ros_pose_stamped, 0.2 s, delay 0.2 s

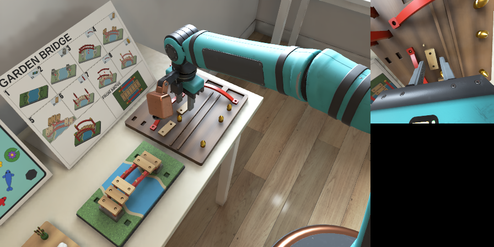R 669 -309 45, 0 -1 -100, -93 37 0, 37. Camera 427 311 786, 22 -58 -79, -94 -35 -1
pose: {position: {x: 0.6689, y: -0.3091, z: 0.0453}, orientation: {x: 0.563, y: -0.826, z: 0.004, w: 0.001}}
gripper: {position: 0.0373}

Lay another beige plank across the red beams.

pose: {position: {x: 0.6691, y: -0.3095, z: 0.0312}, orientation: {x: 0.567, y: -0.824, z: 0.003, w: 0.001}}
